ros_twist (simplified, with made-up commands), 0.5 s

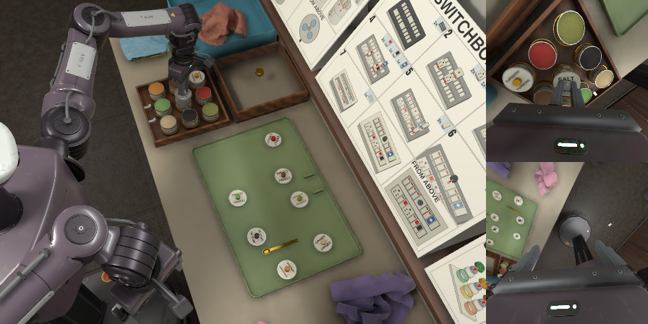R 335 -79 491, 0 0 -100, -48 -88 0, 110. L 208 664 93, -6 -20 -98, -29 -93 21, 13. Base. Camera 503 -262 1327, -5 48 -87, 99 12 1

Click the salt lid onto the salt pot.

right_twist: {linear: {x: 0.000, y: 0.000, z: 0.000}, angular: {x: 0.00, y: 0.00, z: 0.00}}
right_gripper: {position: 0.110}
left_twist: {linear: {x: -0.002, y: 0.000, z: -0.001}, angular: {x: 0.00, y: 0.00, z: 0.00}}
left_gripper: {position: 0.000}
cmd_vel: {linear: {x: 0.000, y: 0.000}, angular: {z: 0.000}}
